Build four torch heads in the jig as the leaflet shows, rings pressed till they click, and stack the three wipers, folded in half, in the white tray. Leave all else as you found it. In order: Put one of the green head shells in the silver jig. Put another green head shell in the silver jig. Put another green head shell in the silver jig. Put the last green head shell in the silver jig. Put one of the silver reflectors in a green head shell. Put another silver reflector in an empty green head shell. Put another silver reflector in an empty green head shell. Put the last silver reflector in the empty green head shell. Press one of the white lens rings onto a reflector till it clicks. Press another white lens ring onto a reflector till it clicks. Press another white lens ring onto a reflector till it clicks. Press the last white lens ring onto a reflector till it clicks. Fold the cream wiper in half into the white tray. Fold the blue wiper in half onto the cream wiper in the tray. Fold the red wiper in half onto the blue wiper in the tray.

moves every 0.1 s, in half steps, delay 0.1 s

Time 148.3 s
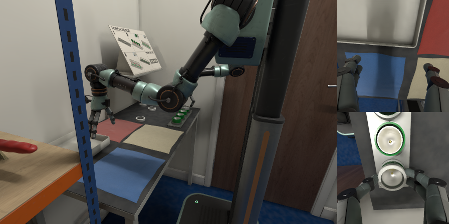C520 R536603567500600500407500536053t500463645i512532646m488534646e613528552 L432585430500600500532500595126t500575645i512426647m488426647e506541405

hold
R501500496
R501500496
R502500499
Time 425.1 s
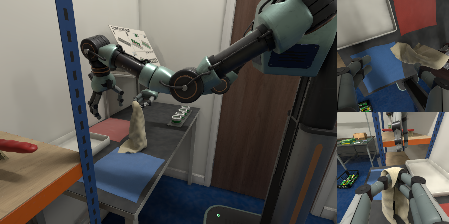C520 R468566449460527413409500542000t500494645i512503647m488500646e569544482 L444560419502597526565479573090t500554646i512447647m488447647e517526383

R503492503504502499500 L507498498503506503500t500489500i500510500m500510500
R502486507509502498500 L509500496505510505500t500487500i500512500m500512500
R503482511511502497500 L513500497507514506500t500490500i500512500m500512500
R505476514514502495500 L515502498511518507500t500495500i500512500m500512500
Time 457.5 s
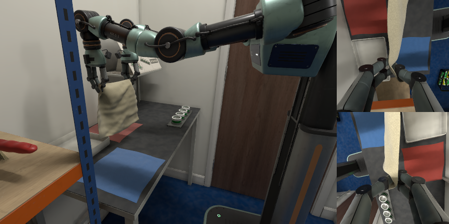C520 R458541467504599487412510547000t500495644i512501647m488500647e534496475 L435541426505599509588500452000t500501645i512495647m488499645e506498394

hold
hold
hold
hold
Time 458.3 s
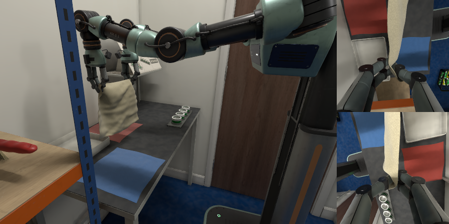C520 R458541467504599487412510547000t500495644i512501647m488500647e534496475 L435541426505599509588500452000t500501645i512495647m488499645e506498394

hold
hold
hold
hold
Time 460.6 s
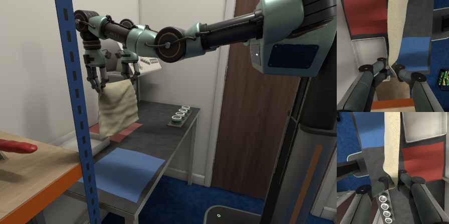C520 R458541466504599487412510547000t500495644i512501647m488500647e534496475 L435541426505599509588500452000t500501645i512495647m488499645e506498394

hold
hold
hold
hold
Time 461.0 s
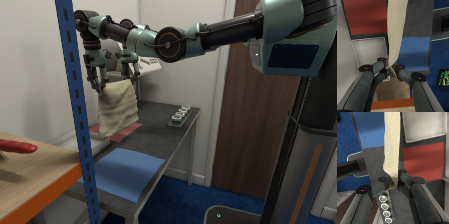C520 R458541467504599487412510547000t500495644i512501647m488500647e534496475 L435541426505599509588500452000t500501645i512495647m488499645e506498394

hold
hold
hold
hold
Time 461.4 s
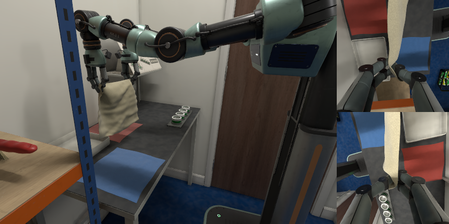C520 R458541467504599487412510547000t500495644i512501647m488500647e534496475 L435541426505599509588500452000t500501645i512495647m488499645e506498394

hold
hold
hold
hold
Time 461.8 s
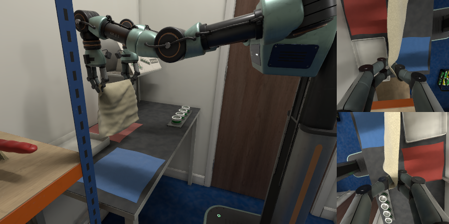C520 R458541467504599487412510547000t500495644i512501647m488500647e534496475 L435541426505599509588500452000t500501645i512495647m488499645e506498394

hold
hold
hold
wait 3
R506500500498500499500 L506498502498500501500
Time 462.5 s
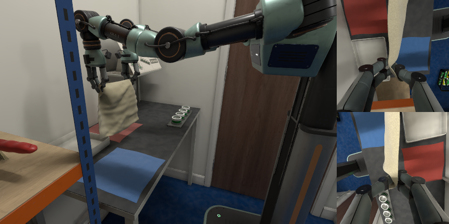C520 R458541467504599487412510547000t500495644i512501647m488500647e534496475 L435541426505599509588500452000t500501645i512495647m488499645e506498394

R504500501 L506500502495500503500
R503502503498500501500 L503502503491500502500
R503504503495502503500 L503504505489502503500
R503506503495502503500 L505504505486502505500
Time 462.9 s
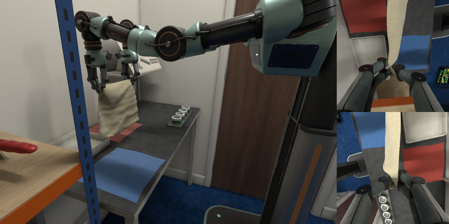C520 R457541467504599485412511547000t500495644i512501647m488500647e534496475 L435541427504600505588499452000t500501645i512495647m488499645e506498395

R503504503495500503500 L505504503486500505500
R503504503 L503500503491500504500
R504502501498500501500 L504500501493500502500
L504500499
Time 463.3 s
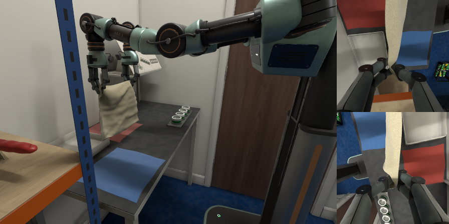C520 R457543467503598482412511546000t500495644i512501647m488500647e535498476 L435543428502600496587497451000t500501645i512495647m488499645e507495398

hold
hold
hold
hold
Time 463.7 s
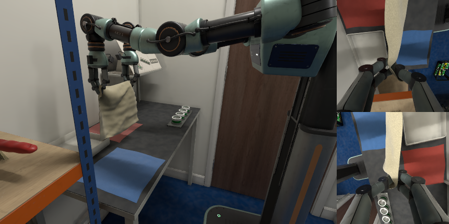C520 R457543467502598481412511546000t500495644i512501646m488500647e535498476 L435543428501600495587496452000t500501645i512495647m488499645e507494399

L506496500
hold
R504496499e497506503 Le494502498
Re495518503 Le494510500
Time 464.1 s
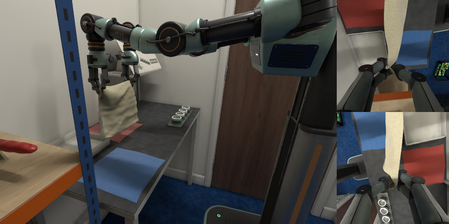C520 R457543467502598481412511546000t500495644i512501646m488500647e535498476 L435543428501600495587496452000t500501645i512495647m488499645e507494399

Re495518503 L505496497e494512500
Re495502505 Le496496499
Re493522504 Le494512500
Re495516505 Le494510500
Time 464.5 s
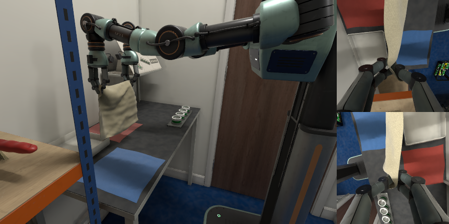C520 R457543467502598481412511546000t500495644i512501646m488500647e534501476 L435543428501600495587497452000t500501645i512495647m488499645e506497399

R504494501e497502503 Le496496499
Re493514502 Le494508500
Re493522504 Le494516500
Re495510505 L504496499e494506500
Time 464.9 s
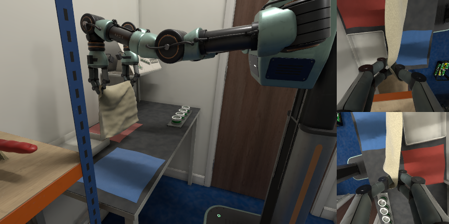C520 R457543467502598482412511547000t500495644i512501646m488500647e534504477 L435543428501600495587496452000t500501645i512495647m488499645e506499399

Re495506505 Le496500501
Re495510503 Le496504501
Re495502503 Le496498499
Re495516505 Le494508500
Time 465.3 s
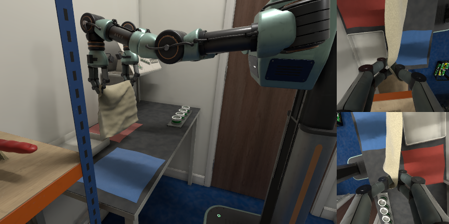C520 R457542467502598482412511546000t500495644i512501646m488500647e534504477 L435542428501600495587497452000t500501645i512495647m488499645e506500399

Re495512505 Le496506501
Re497500503 Le496496499
R506500500e495512505 Le496504499
Re494512507 L507500498e496506499
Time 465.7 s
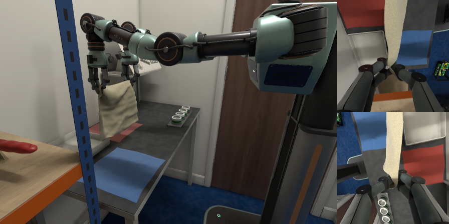C520 R457543467502598481412511546000t500495644i512501647m488500647e533505477 L435543428501600495587496452000t500501645i512495647m488499645e506501399

R504496501
hold
R504498499e499498502 Le501492498
Re500498500
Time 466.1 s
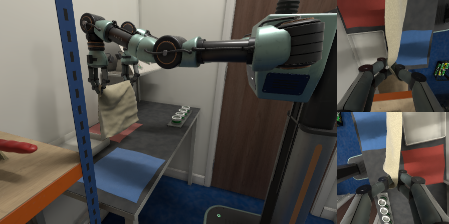C520 R457542467502598482412511546000t500495644i512501646m488500647e533508477 L434543428501600495588496452000t500501645i512495647m488499645e505504399

hold
hold
hold
hold
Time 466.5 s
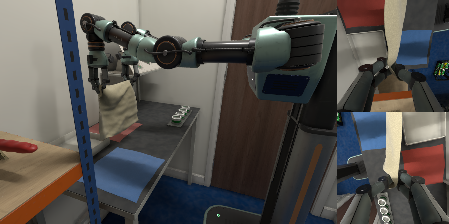C520 R457543467502598482412511546000t500495644i512501646m488500647e532508477 L435543428501600495587496452000t500501645i512495647m488499645e505504399

hold
hold
hold
hold
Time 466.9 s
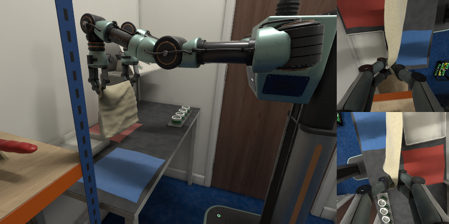C520 R457543467502598482412511546000t500495644i512501646m488500647e533508477 L435543428501600495587496452000t500501645i512495647m488499645e505504399

hold
hold
hold
hold
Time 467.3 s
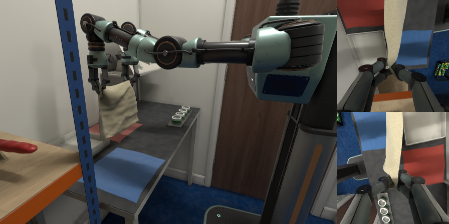C520 R457543467502598482412511546000t500495644i512501646m488500647e533508477 L435543428501600495587496452000t500501645i512495647m488499645e505504399

hold
hold
hold
hold
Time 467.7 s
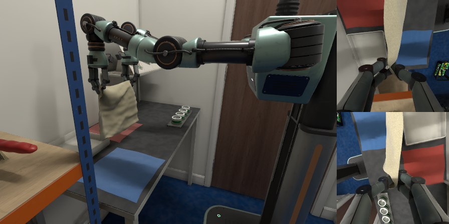C520 R457543467502598482412511546000t500495644i512501646m488500647e533508477 L435543428501600495588496452000t500501645i512495647m488499645e505504399

hold
hold
hold
hold
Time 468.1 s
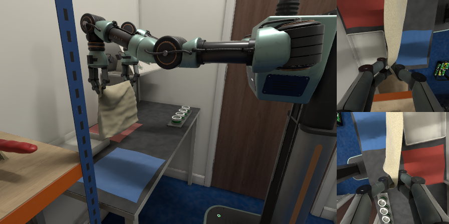C520 R457543467502598482412511546000t500495644i512501646m488500647e533508477 L435543428501600495587496452000t500501645i512495647m488499645e505504399

hold
hold
hold
hold
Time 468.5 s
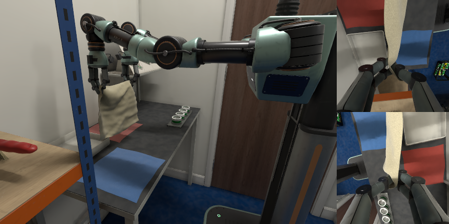C520 R457543467502598482412511546000t500495644i512501646m488500647e533508477 L435543428501600495588496452000t500501645i512495647m488499645e505504399

hold
hold
hold
hold
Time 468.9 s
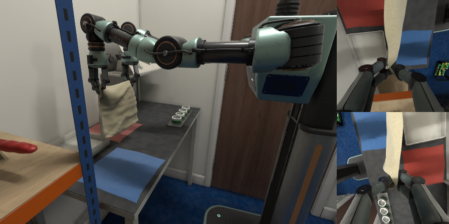C520 R457543467502598482412511546000t500495644i512501646m488500647e533508477 L435543428501600495587496452000t500501645i512495647m488499645e505504399

hold
B501500501
B507502505
B519507514
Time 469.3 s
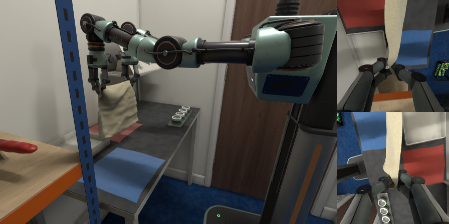C520 R457543467502598481412511546000t500495644i512501646m488500647e532508477 L434543427501600495588496452000t500501645i512495647m488499645e505504399

B531511524
B540515531
B544516533
B545517534
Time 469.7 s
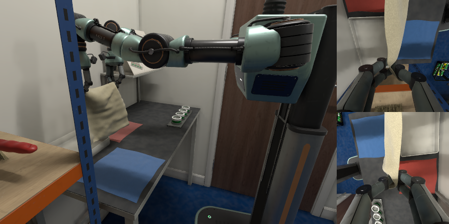C520 R438543454504598482409511539000t500495644i512501646m488500647e516508472 L419543413502600495591496459000t500501645i512495647m488499645e494503392

B540514530
B530511523
R512494501499500502500 B516506513
hold
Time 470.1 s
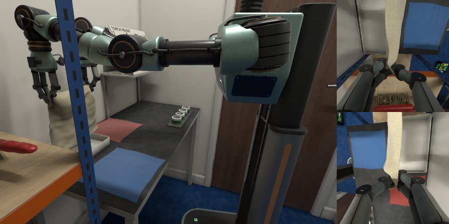C520 R418543438505598482406511532000t500495644i512501646m488500647e494508461 L402544396503600496594496466000t500501645i512495647m488499645e479504380

R515494506
hold
hold
hold
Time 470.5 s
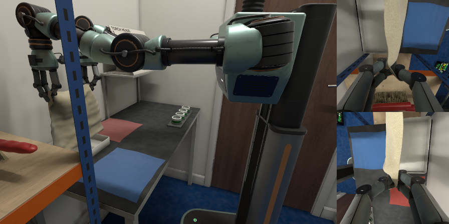C520 R420542438504598482406510532000t500495644i512501646m488500647e492509460 L405542396502600495594497466000t500501645i512495647m488499645e478504379

hold
hold
hold
hold
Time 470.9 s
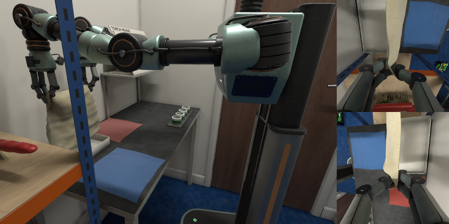C520 R419543438505598482406510532000t500495644i512501646m488500647e492509460 L403543395502600496594496466000t500501645i512495647m488499645e478504379

hold
hold
hold
hold
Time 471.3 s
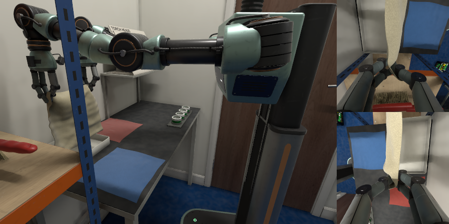C520 R419543438505598482406510532000t500495644i512501646m488500647e492509460 L404543396502600495594496466000t500501645i512495647m488499645e478504379

hold
hold
hold
hold
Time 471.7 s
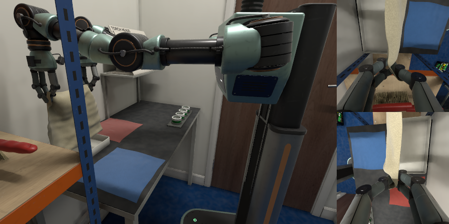C520 R419543438505598482406510532000t500495644i512501646m488500647e492509460 L404543396502600495594496466000t500501645i512495647m488499645e478504379

hold
hold
hold
hold
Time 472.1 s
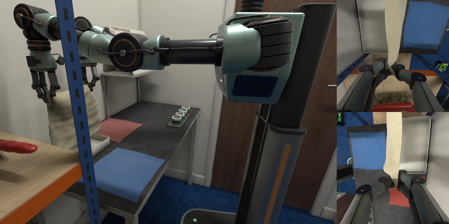C520 R419543438505598482406510532000t500495644i512501646m488500647e492509460 L404543396502600495594496466000t500501645i512495647m488499645e478504379

hold
hold
hold
R504500501 L505500497
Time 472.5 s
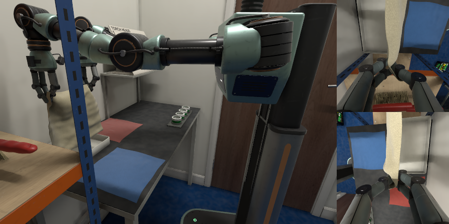C520 R419543438505598482406510532000t500495644i512501646m488500647e492509460 L404543396502600495594496466000t500501645i512495647m488499645e478504379

R504504501 L505504497
R506512502 L507512498
R506518500501500502500 L506518500502500501500
R504522499 L504522499
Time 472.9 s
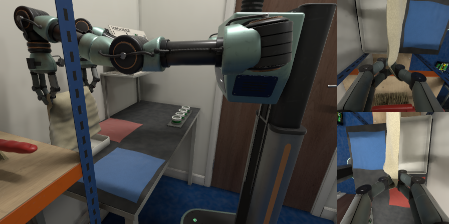C520 R419545438504598482406510532000t500495644i512501646m488500647e493510460 L404545395502600496594496466000t500501645i512495647m488499645e478505379

R504526499501500502500 L505526497501500502500
R504530499501502502500 L505530497
R502530499501502504500 L502528499502500501500
R499528502501500504500 L500526500502500501500
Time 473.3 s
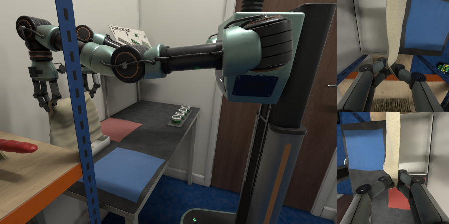C520 R419551438502599483406508533000t500495644i512501646m488500647e494515459 L403551395501600497594498466000t500501645i512495647m488499645e478511378

R499528502501500504500 L499528502501500502500
R495526505502500507500 L497528503503500505500
R490524506502502507500 L493524504502500507500
R488522505502502507500 L488522505502500507500
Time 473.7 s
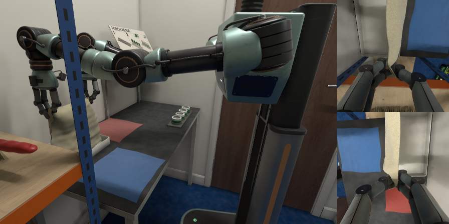C520 R417558438498599484406504533000t500495644i512501646m488500647e495520459 L402558396499600499594500466000t500501645i512495647m488499645e479514378

R488520507504502509500 L488522507504502509500
R485520508503502511500 L486518507505500512500
R484520506503502511500 L484518506505500512500
R483518508503502511500 L484518506505500514500
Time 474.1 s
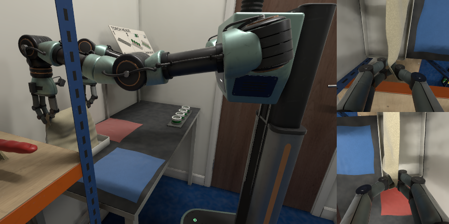C520 R413563440492599486406497534000t500495644i512501646m488500647e496522459 L398563397492600501594508466000t500501645i512495647m488499645e479516378

R483520508503502511500 L484520506505500514500
R483520508503502511500 L484520506505500514500
R483520508503502511500 L484518506505500514500
R483520508503502511500 L486520507505500514500
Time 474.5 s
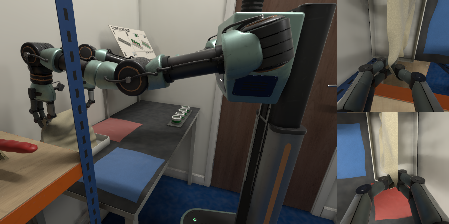C520 R409567441484598489407489536000t500495644i512501646m488500647e496523459 L393567398483598504593518467000t500501645i512495647m488499645e480520377

R483520508503502511500 L486520507505500514500
R483520508503502511500 L485520508505502512500
R483520508503502511500 L483520508505502512500
R483518508503500511500 L484518506505500514500
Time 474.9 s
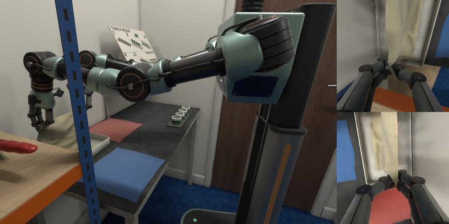C520 R404572443476597491409481537000t500495644i512501646m488500647e497525459 L388572400474596508590527467000t500501645i512495647m488499645e481523377

R485518508503502511500 L486520507505500514500
R485520508503502511500 L484520506505500514500
R483520508503502511500 L484518506505500514500
R483520508505502514500 L483520508505500514500
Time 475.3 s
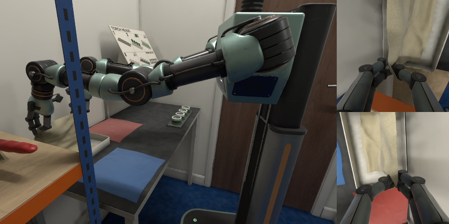C520 R399577444469595494411473537000t500495644i512501646m488500647e497526459 L384577401465593511587537468000t500501645i512495647m488499645e482526377

R484518506504502516500 L483520508505500514500
R484520506504502516500 L484518506506500516500
R483518508504504516500 L486520507506500516500
R485520508504504516500 L484518506506500516500
